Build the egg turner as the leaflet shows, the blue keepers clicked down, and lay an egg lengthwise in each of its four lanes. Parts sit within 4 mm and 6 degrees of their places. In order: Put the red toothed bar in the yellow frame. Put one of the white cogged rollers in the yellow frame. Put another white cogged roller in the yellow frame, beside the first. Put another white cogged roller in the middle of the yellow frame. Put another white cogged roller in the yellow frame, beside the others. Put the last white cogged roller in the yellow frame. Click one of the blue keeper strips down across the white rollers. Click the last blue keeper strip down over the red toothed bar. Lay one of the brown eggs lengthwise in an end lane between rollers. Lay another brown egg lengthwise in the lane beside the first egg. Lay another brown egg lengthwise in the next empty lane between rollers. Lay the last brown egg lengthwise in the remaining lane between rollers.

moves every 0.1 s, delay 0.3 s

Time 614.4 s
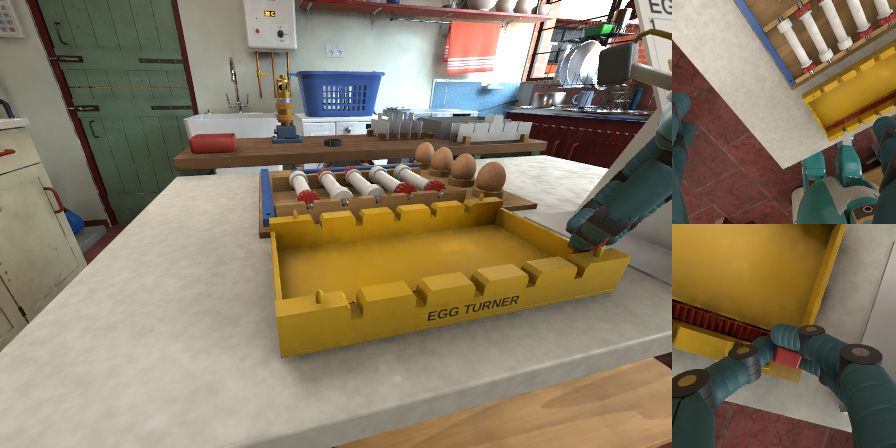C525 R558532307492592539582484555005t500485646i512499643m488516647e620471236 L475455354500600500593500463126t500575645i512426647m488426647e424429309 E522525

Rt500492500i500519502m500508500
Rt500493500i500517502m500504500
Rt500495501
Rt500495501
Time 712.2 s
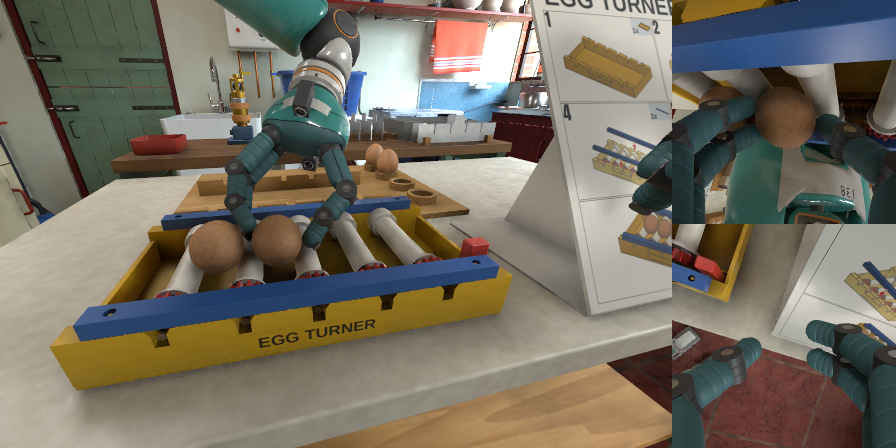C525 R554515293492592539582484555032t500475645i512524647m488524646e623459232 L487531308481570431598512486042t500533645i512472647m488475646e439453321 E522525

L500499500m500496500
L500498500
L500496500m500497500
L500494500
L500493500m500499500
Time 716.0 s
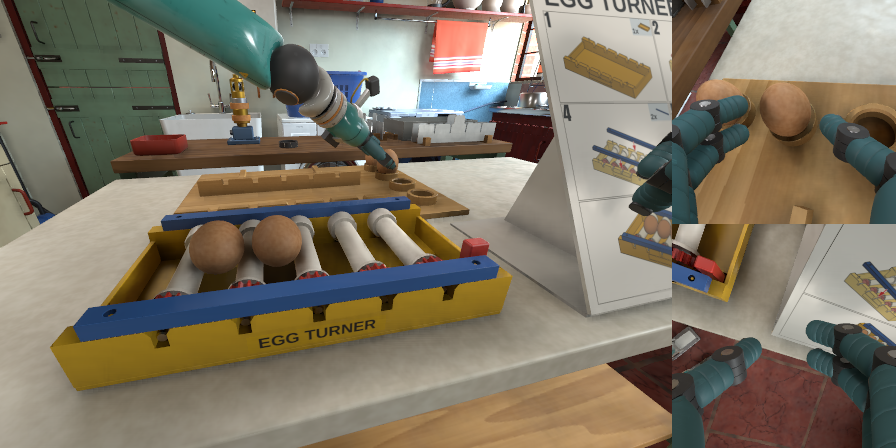C525 R554515293492592539582483555032t500475645i512524647m488524646e623459232 L521531390561555556544535417051t500535646i512466647m488467646e429464321 E522525

Le499507500
L500501501
hold
hold
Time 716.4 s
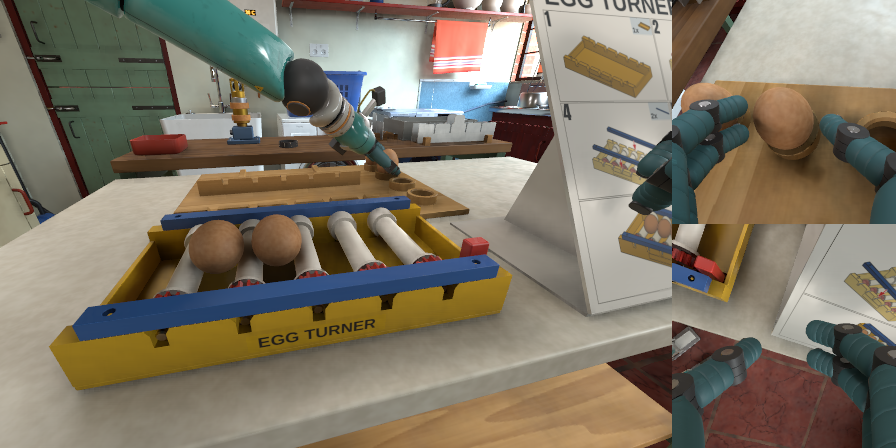C525 R554515293492592539582484555032t500475645i512524647m488524646e623459232 L524535392561555556544535417051t500535646i512466647m488466646e433467322 E522525

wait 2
Lt500495500i500505500m500505500
hold
Lt500495500i500505500
Lt500495500i500505500m500505500
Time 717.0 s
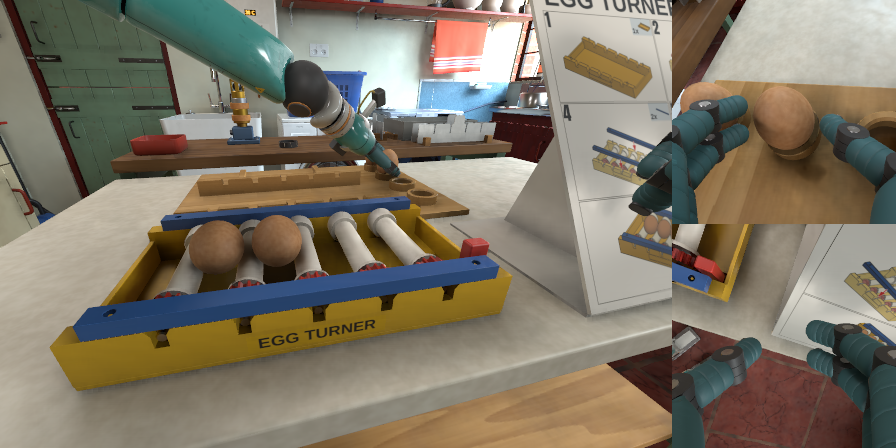C525 R554515293492592539582484555032t500475645i512524647m488524646e623459232 L524535392561555556544535418051t500535646i512466647m488466646e433468322 E522525

Lt500495500i500505500m500505500
Lt500500499i500505500m500505500
Lt500501500i500500499m500505500
Lm500505500
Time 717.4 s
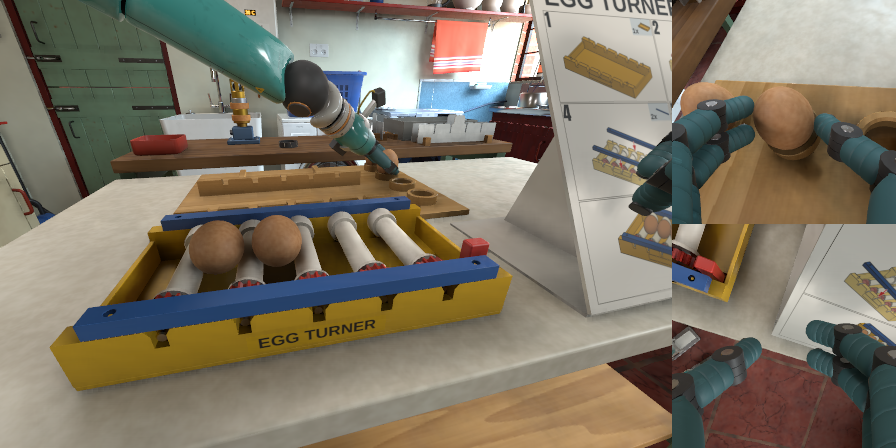C525 R554515293492592539582484555032t500475645i512524647m488524646e623459232 L524535392561555556544535418041t500530646i512471647m488471646e433468322 E522525

Lt500499500i500501500m500499500
Lt500495499i500505500m500501500
Lt500492498i500507499m500504499
Lt500492498m500506498
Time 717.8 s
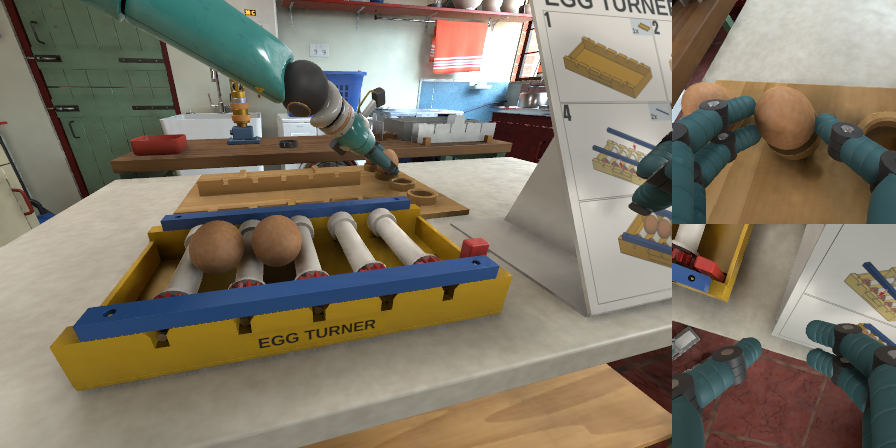C525 R554515293492592539582484555032t500475645i512524647m488524646e623459232 L524535392561555557544535418039t500531646i512472646m488476647e433468322 E522525

L500498500t500492498i500507498m500506498
L500495500
L500488498500499501500
L499480496499498502500t500492498i500507499
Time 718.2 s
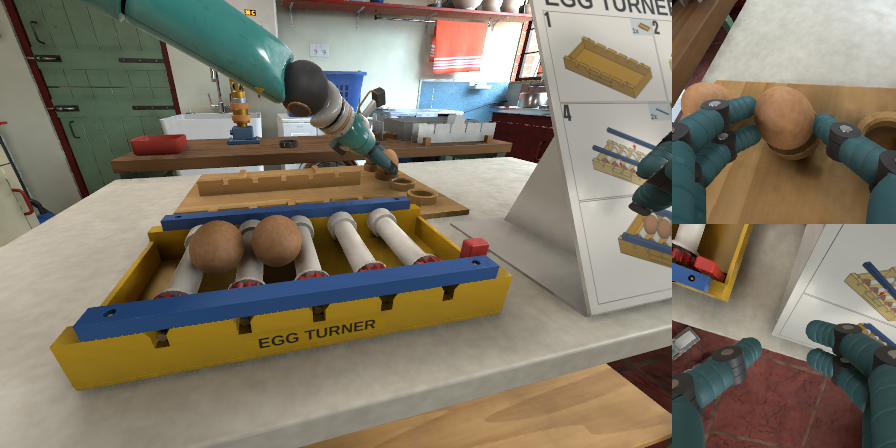C525 R554515293492592539582484555032t500475645i512524647m488524646e623459232 L524535392561555556544535418037t500529645i512473647m488476647e433468322 E522525

L498474490497495505500
L495472480493490510500t500491498e510450494
L492477468489484516500i500508498m500506499
L489484457484478521500
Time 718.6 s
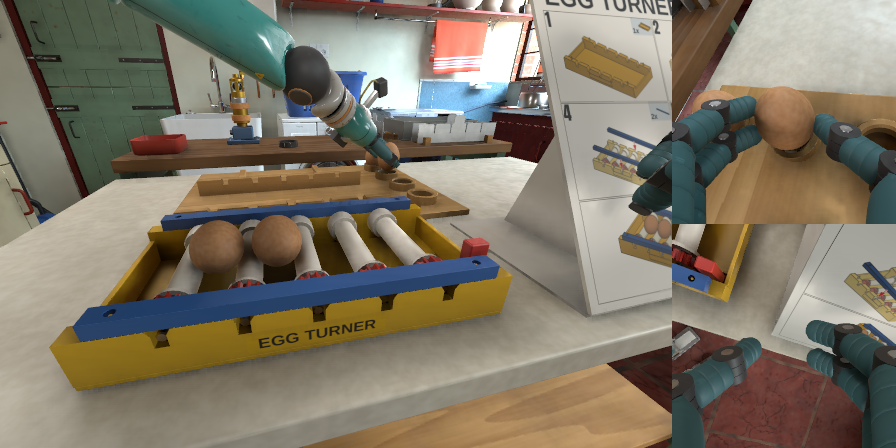C525 R554515293492592539582484555032t500475645i512524647m488524646e623459232 L524530391560556557545535418037t500529645i512474646m488477646e433463321 E522525

L487493449480474524500
L486497447477473524500
L486499447474472523500
L486499447473472521500
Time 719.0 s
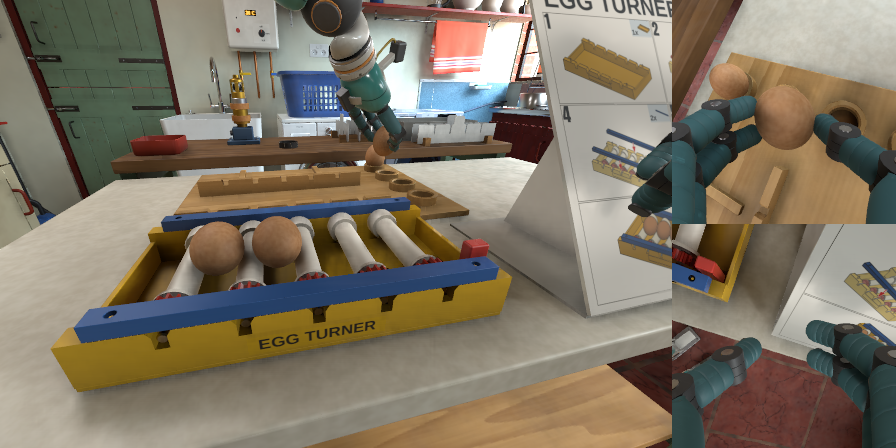C525 R554515293492592539582484555032t500475645i512524647m488524646e623459232 L520521379533575557556533424037t500529645i512474647m488477646e440443318 E522525

L487500447471473518500
L486500448470473515500
L486501449469473512500e512515502
L485502450468472509500e503519506
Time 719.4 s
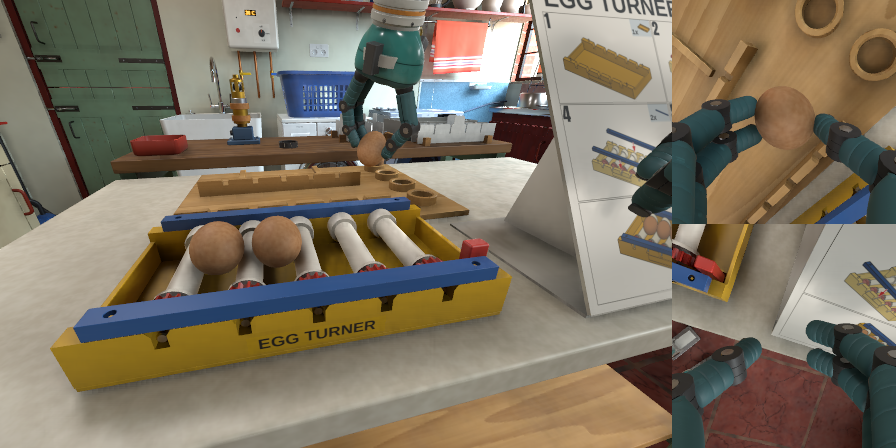C525 R554515293492592539582484555032t500475645i512524647m488524646e623459232 L513520356486594530574530440036t500529645i512474647m488477647e455437315 E522525

L484504451469473507500e491520508
L484506454471476505500
L486508460476481503500
L489510468483485501500
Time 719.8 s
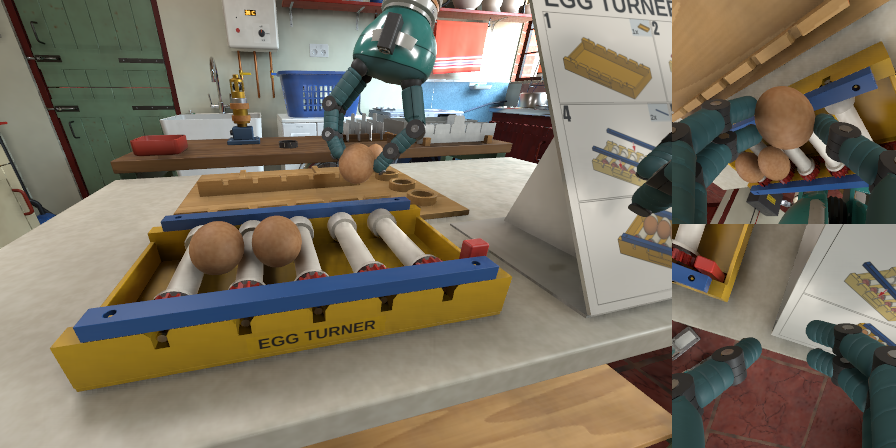C525 R554515293492592539582484555032t500475645i512524647m488524646e623459232 L506520332468592477589521461036t500529645i512474647m488477647e460443316 E522525

L493508478489490500500
L496505487494495500500
L498503493
hold
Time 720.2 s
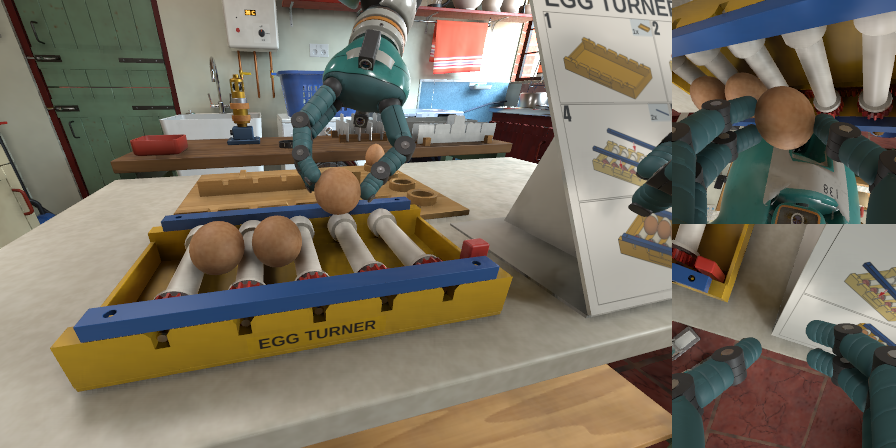C525 R554515293492592539582484555032t500475645i512524647m488524646e623459232 L500523314476576439597516482036t500529645i512474647m488477647e452451320 E522525

hold
hold
L500502500500499500500
L500505500
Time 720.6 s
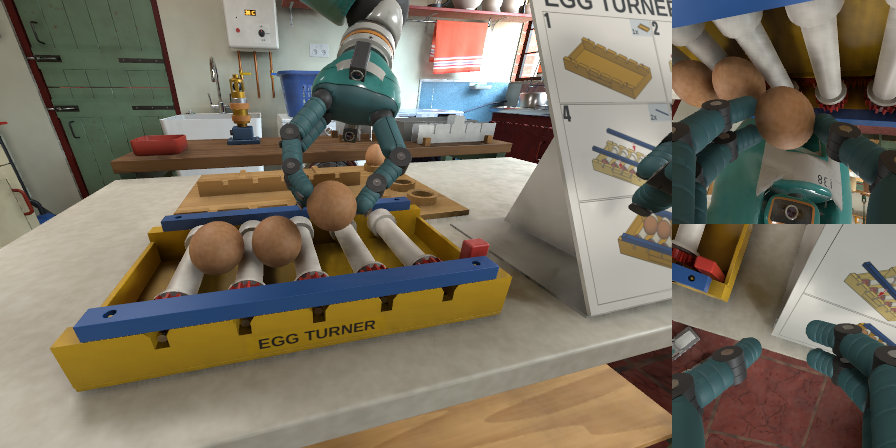C525 R554515293492592539582483555032t500475645i512524647m488524646e623459232 L499524310479573434598515485036t500529645i512474647m488477647e449452320 E522525

L499509500
L499512501500499500500
L500513500
L500512500
L500508500
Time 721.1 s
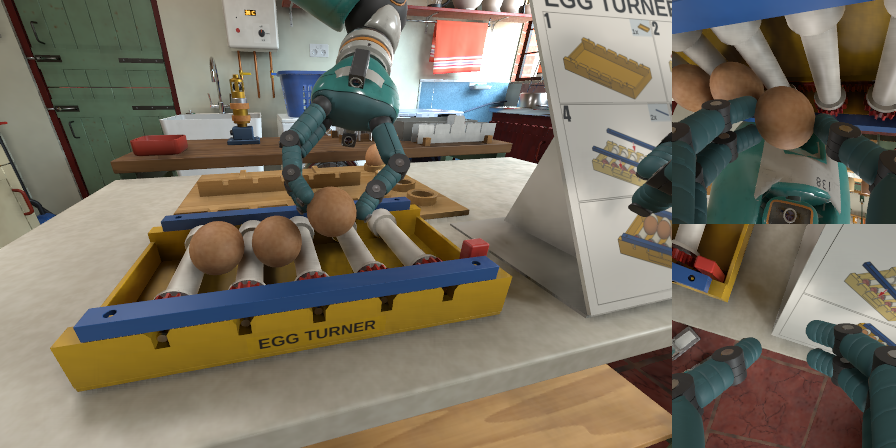C525 R554515293492592539582483555032t500475645i512524647m488524646e623459232 L499526310480573434598515486036t500529645i512474647m488477647e449453321 E522525

L500505500
hold
hold
hold
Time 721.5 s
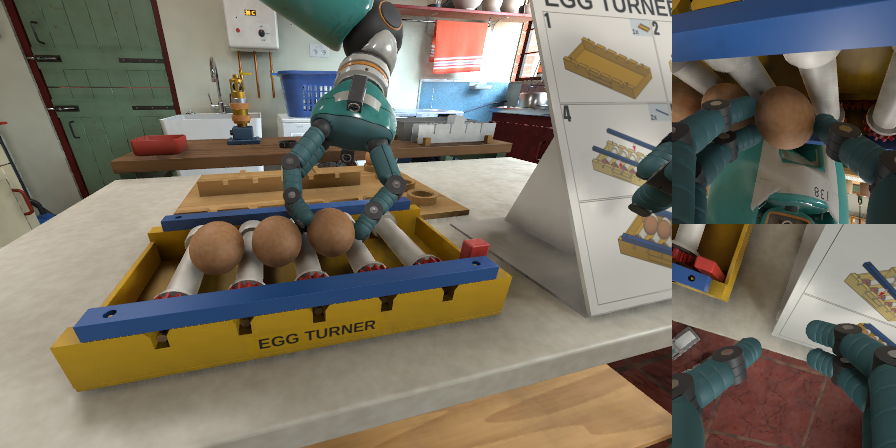C525 R554515293492592539582484555032t500475645i512524647m488524646e623459232 L499531310480572434598515487036t500529645i512474647m488477647e449456321 E522525

Lt500496499i500504499m500503499
Lt500501500i500501500m500501500
Lt500502500i500498500m500498500
L501500500t500502500i500497500m500497500
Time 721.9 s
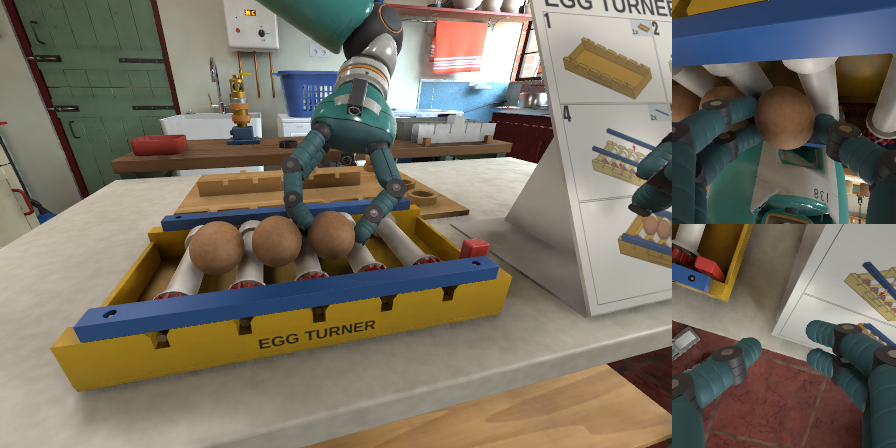C525 R554515293492592539582483555032t500475645i512524647m488524646e623459232 L499531310480572434598515487036t500529645i512474647m488477647e450457321 E522525

Lt500502500i500497500m500497500
hold
L500499500t500499500m500496500
L500498500t500499500
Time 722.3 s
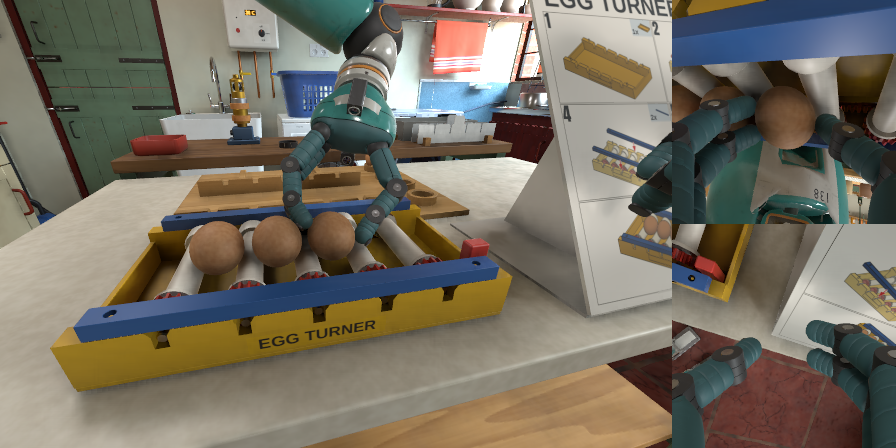C525 R554515293492592539582484555032t500475645i512524647m488524646e623459232 L499531310480573434598515487041t500531645i512472647m488475647e450457321 E522525

L500497500
L500495500m500498500
L500493500e501493499
L500493500
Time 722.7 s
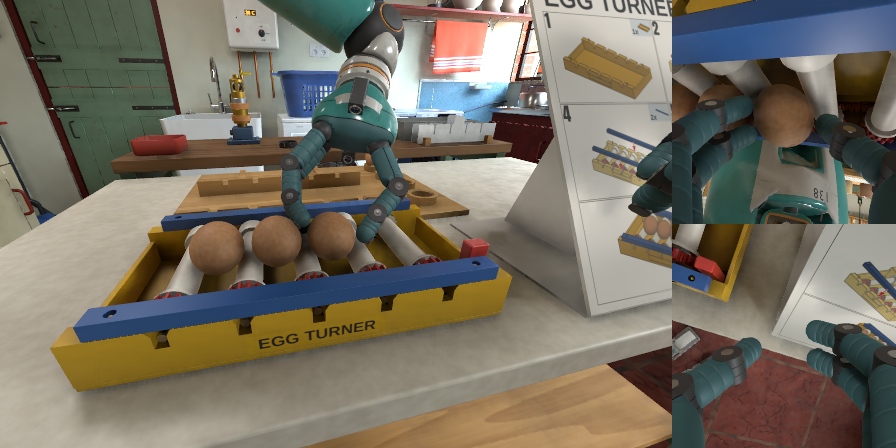C525 R554515293492592539582484555032t500475645i512524647m488524646e623459232 L499531310480573434598515487043t500532645i512470647m488472647e450456321 E522525

L501491503502501500500
L502486509505503500500
L505483520511506500500
L508485531518510500500
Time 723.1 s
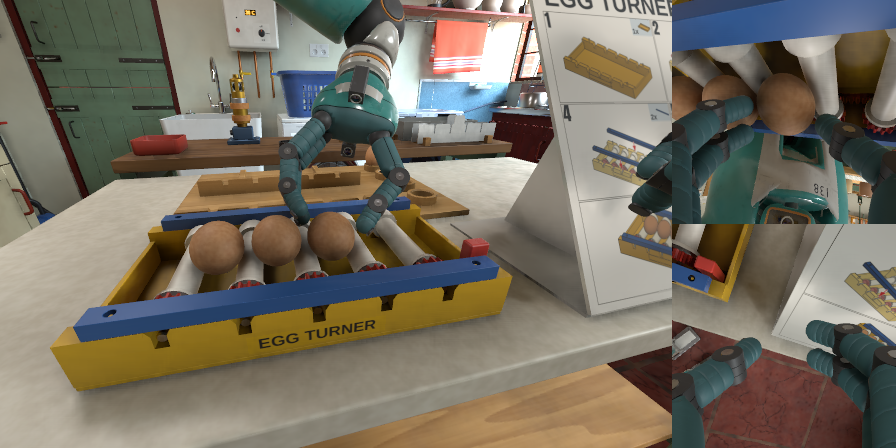C525 R554515293492592539582484555032t500475645i512524647m488524646e623459232 L499528310480573434598515487044t500531645i512470647m488470647e450454321 E522525

L511489541523513500500
L512494549528515499500e520479491
L512498553530516497500
L512499554531516496500
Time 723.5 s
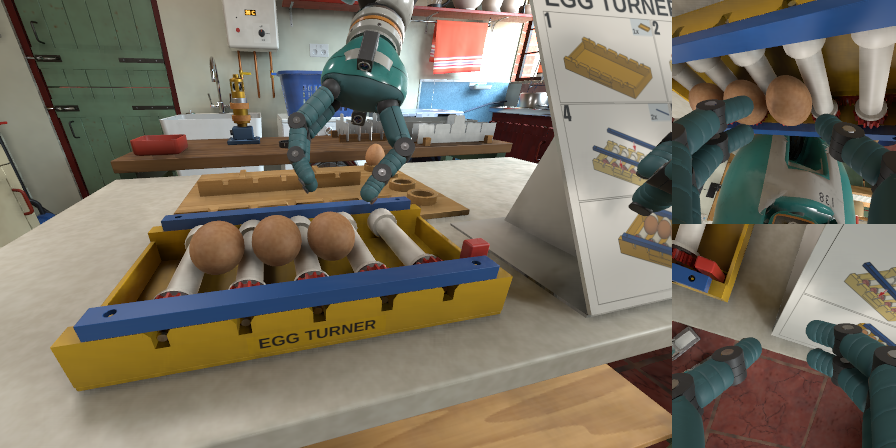C525 R554515293492592539582483555032t500475645i512524647m488524646e623459232 L501522319475582448597517481044t500531645i512470647m488470647e453448319 E522525

L511500554531516495500
L511501555531517493500
L511502554530517492500
L511502555530517491500
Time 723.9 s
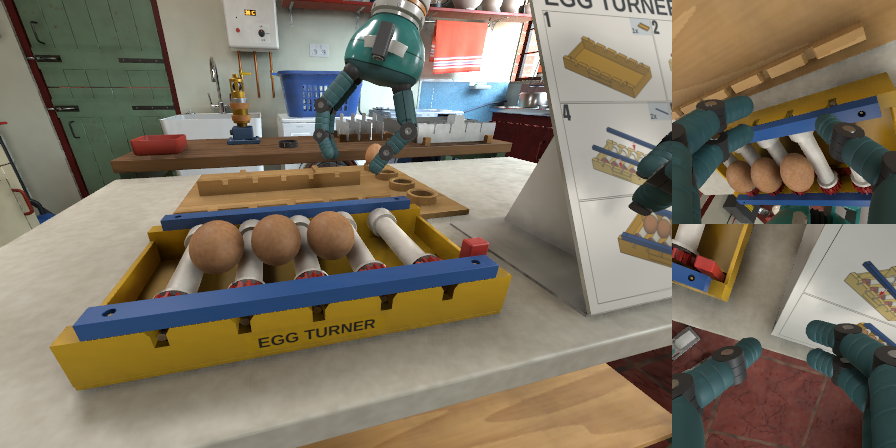C525 R554515293492592539582484555032t500475645i512524647m488524646e623459232 L506521342471596493592525469044t500531645i512470647m488470647e459441316 E522525

L511502555530517489500e490498501
L510504555529516487500e488504503
L509507552526515487500e489512506
L509511548523514488500
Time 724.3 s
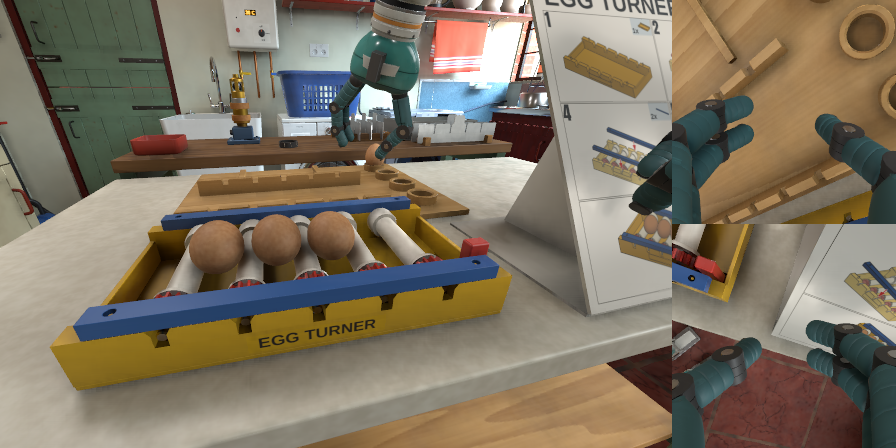C525 R554515293492592539582483555032t500475645i512524647m488524646e623459232 L511521367486590541585532459044t500531645i512470647m488470647e458438315 E522525

L508515540518512490500
L506511532513509492500
L503511521508506494500
L502508512504503497500
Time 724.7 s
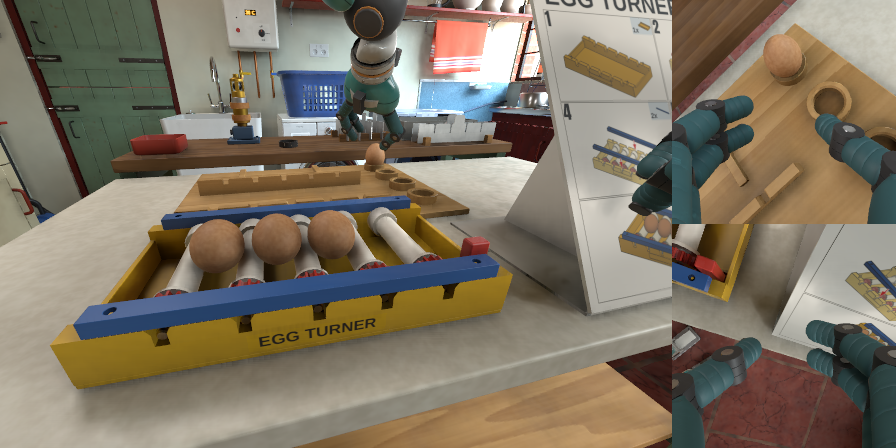C525 R554515293492592539582484556032t500475645i512524647m488524646e624459233 L516523390512568572582535454044t500531645i512470647m488470647e454443318 E522525

L500504506502501499500
L500502502
L500501500
hold
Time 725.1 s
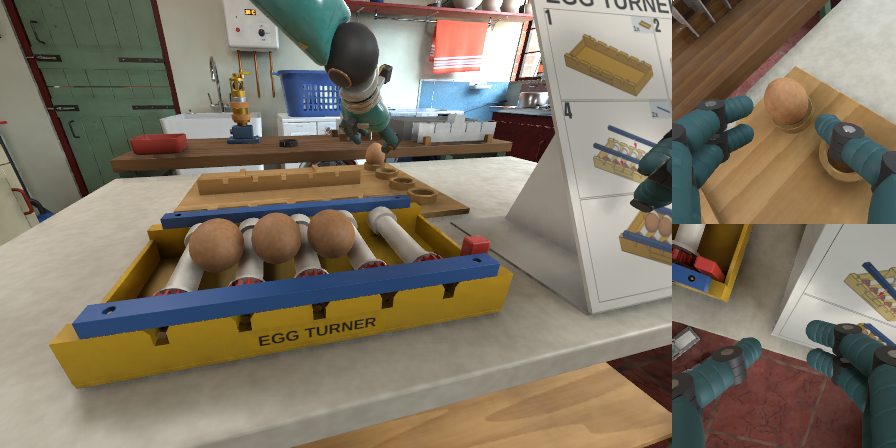C525 R554515293492592539582483555032t500475645i512524647m488524646e624459232 L518526400524556579580535451044t500531645i512470647m488470647e452452320 E522525

hold
L501502501t500504500i500496500m500496500
L502504504
L503508509t500503500
L503512512
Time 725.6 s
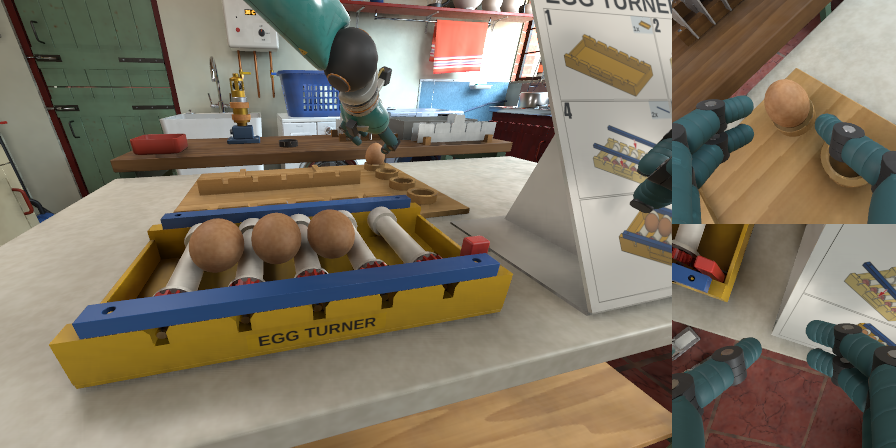C525 R554515293492592539582484555032t500475645i512524647m488524646e624459233 L518526401525555580580535451044t500531645i512470647m488470647e452452320 E522525

L504514513
L505513513
L503509510
L501506506
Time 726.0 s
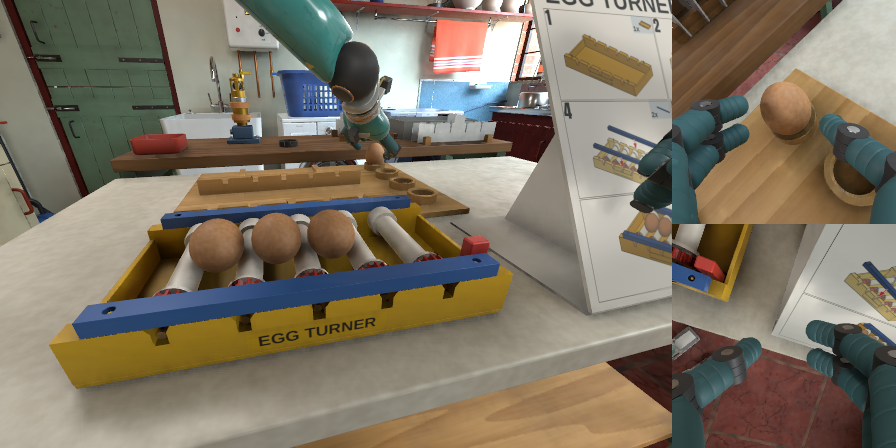C525 R554515293492592539582484555032t500475645i512524647m488524646e624459233 L520530405525556579580535451051t500535645i512467647m488466647e455456321 E522525

hold
L500501501
hold
hold
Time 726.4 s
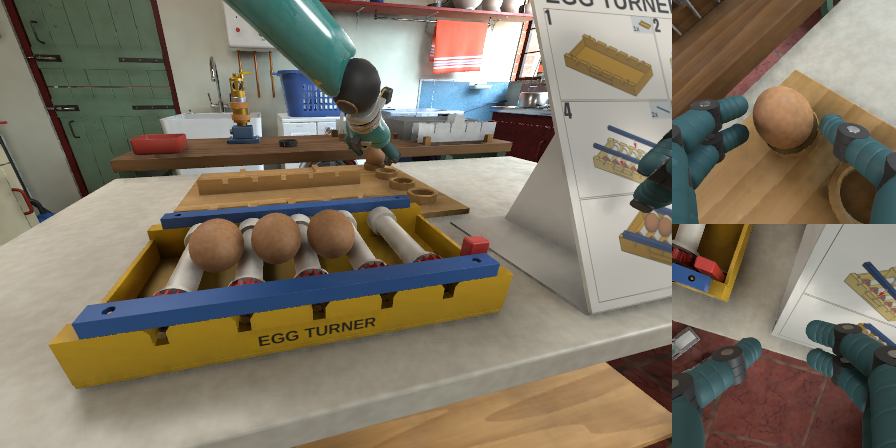C525 R554515293492592539582483555032t500475645i512524647m488524646e623459233 L521534409525556579580535451051t500535645i512467647m488466647e459462320 E522525

Lt500496500i500505500m500504500
Lt500495500m500505500
Lt500495500i500505500m500505500
Lt500495500i500506500m500505500
Lt500495500i500506500m500505500
Lt500499500i500501500m500505500
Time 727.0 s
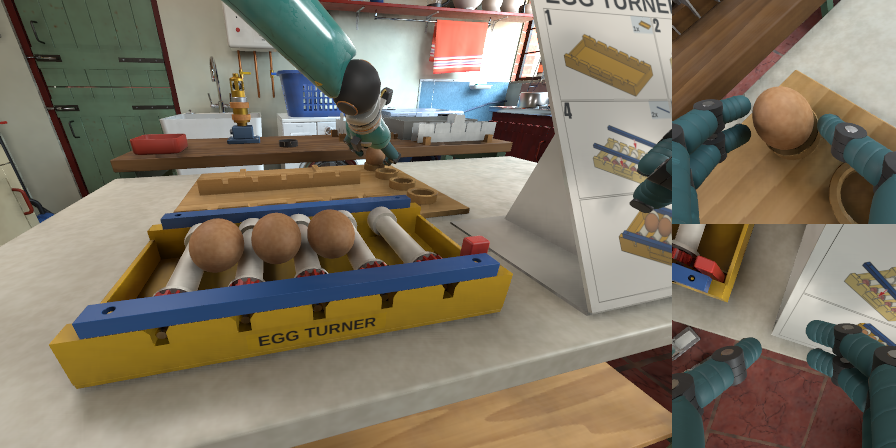C525 R554515293492592539582484555032t500475645i512524647m488524646e624459233 L521534409525555579580535451046t500532645i512470647m488469647e459462320 E522525

Lt500501500m500505500
Lt500499500i500502499m500501500
Lt500495499i500505499m500502499
Lt500491498i500507499m500504499
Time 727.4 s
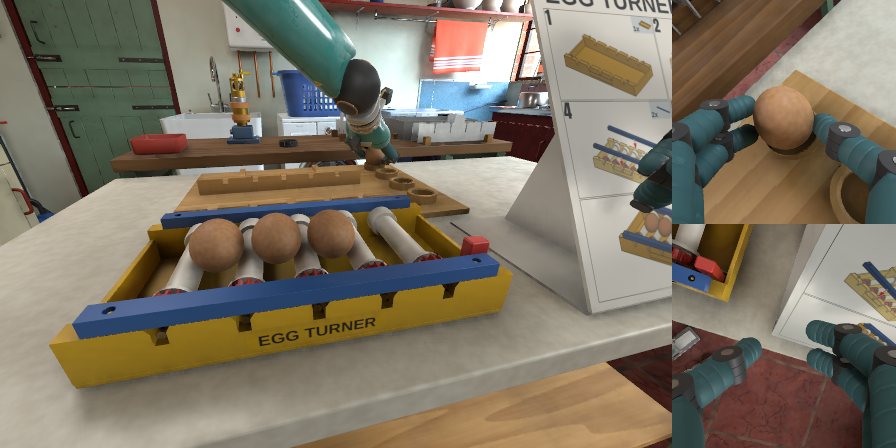C525 R554515293492592539582484555032t500475645i512524647m488524646e624459233 L521534409525555580580535451039t500529646i512472647m488474647e459462320 E522525

L501499500t500490497i500507498m500505498
L500496500t500491498
L500491500i500508498m500506499
L499483497499499500500e500483498
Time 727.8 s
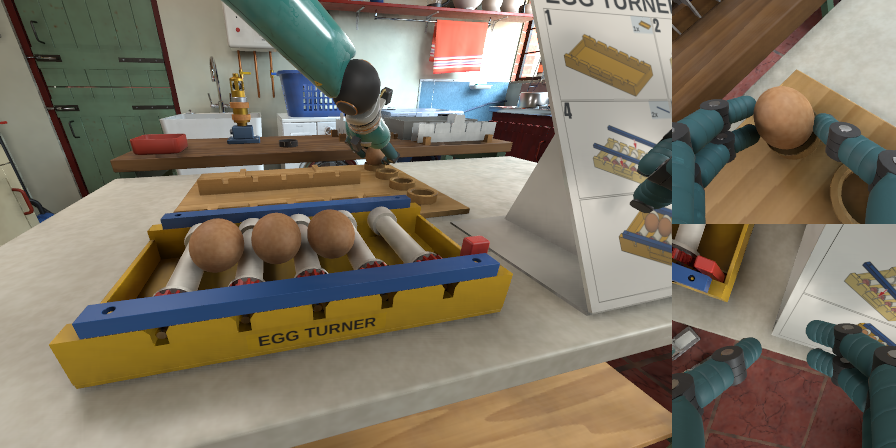C525 R554515293492592539582484555032t500475645i512524647m488524646e624459233 L521534409525555579580535451037t500529646i512473647m488475647e459462321 E522525

L499475492497498502500t500491498e497476497
L499472481492495505500e496472496
L498476468485491508500m500506498
L497480456479488511500
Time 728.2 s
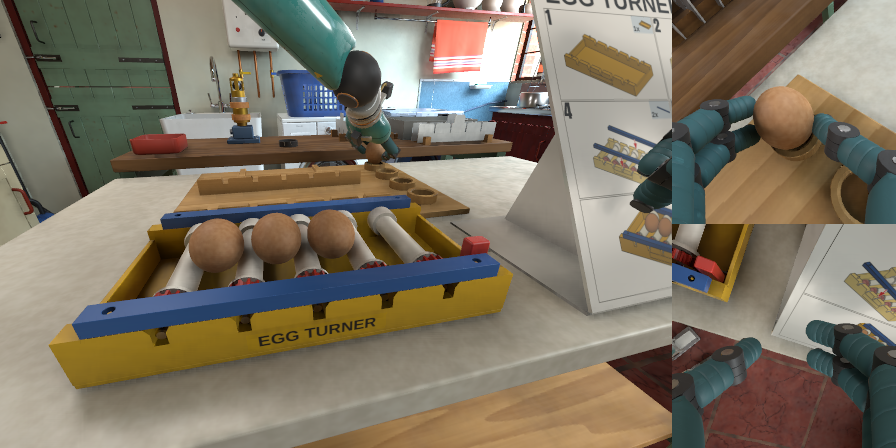C525 R554515293492592539582484555032t500475645i512524647m488524646e624459232 L521530408524556579580535451037t500528645i512473647m488476647e459459320 E522525

L496490445474485513500
L497496440471484513500
L496498439470484513500
L496499438469483512500
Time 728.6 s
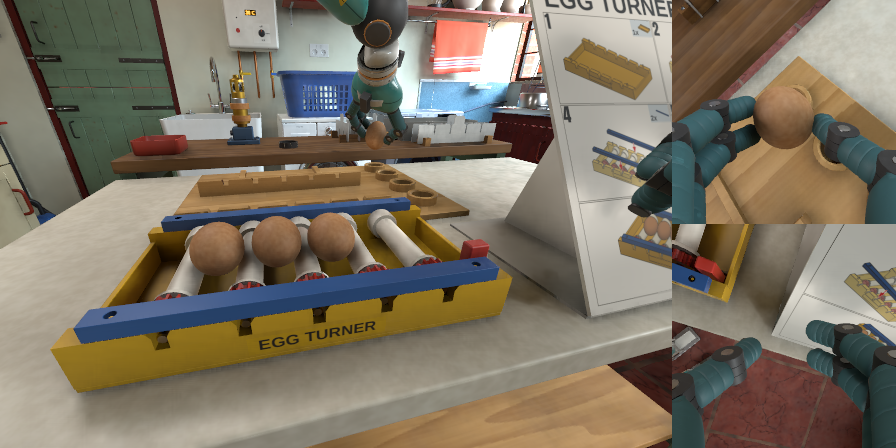C525 R554515293492592539582483555032t500475645i512524647m488524646e623459232 L519521396508572569582534454036t500528645i512473647m488476646e459446317 E522525

L496499439469483510500
L495499440468483508500
L494500440468483507500e510511499
L493501441468483506500e506512501
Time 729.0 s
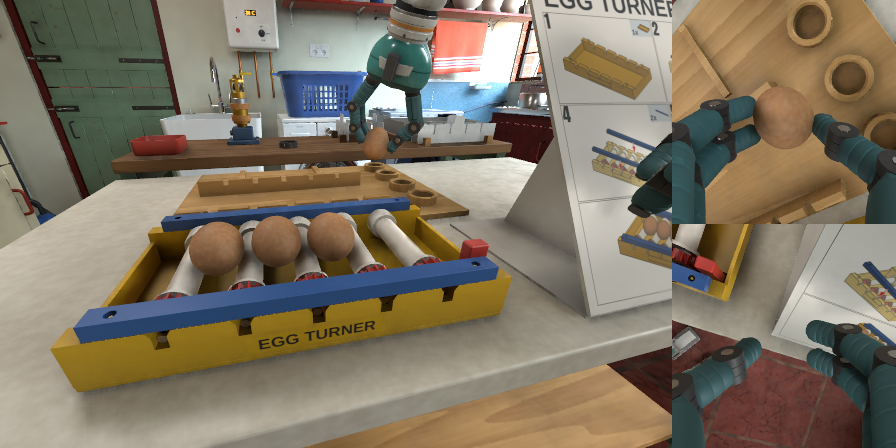C525 R554515293492592539582484555032t500475645i512524647m488524646e623459232 L517520369481593531587531461036t500528645i512473647m488476646e466444315 E522525

L493502442469483505500
L493504445470484503500
L493508449473485502500
L494509458479488501500
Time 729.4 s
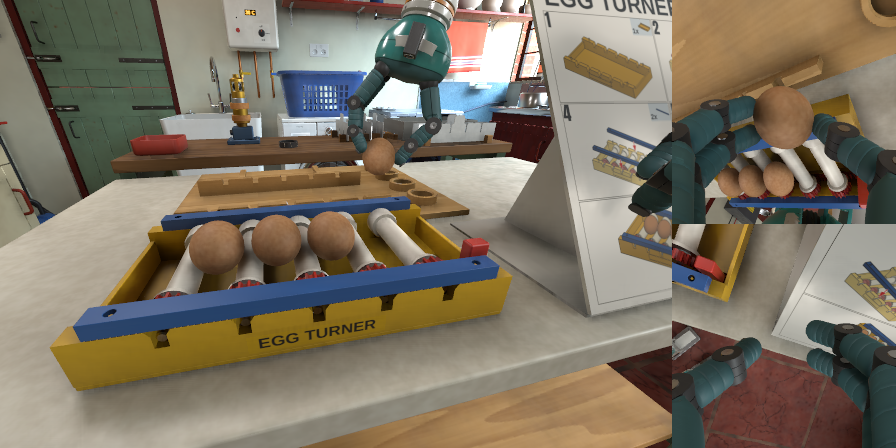C525 R554515293492592539582484555032t500475645i512524647m488524646e623459232 L514520342470593481592523470036t500528645i512473647m488476646e470448315 E522525

L496509467485491500500
L498507479491495500500
L498504489495498500500
L499502496
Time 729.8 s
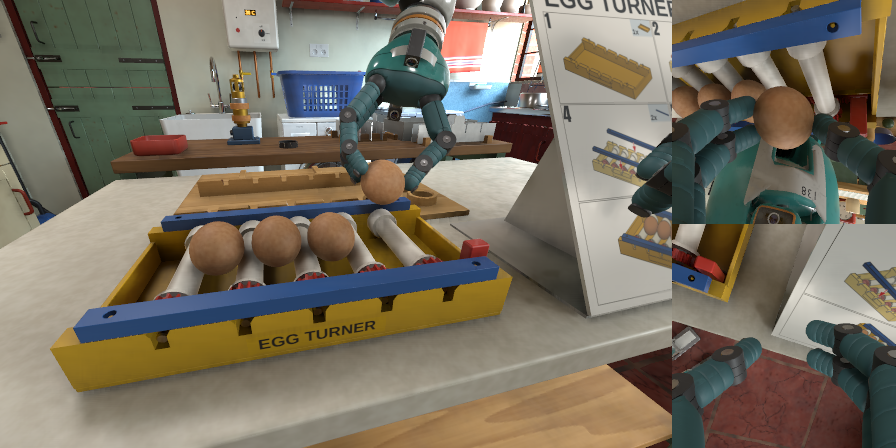C525 R554515293492592539582484555032t500475645i512524647m488524646e623459232 L512522319476578442597516482036t500528645i512473647m488476646e464455318 E522525

hold
hold
hold
L500502500499499500500
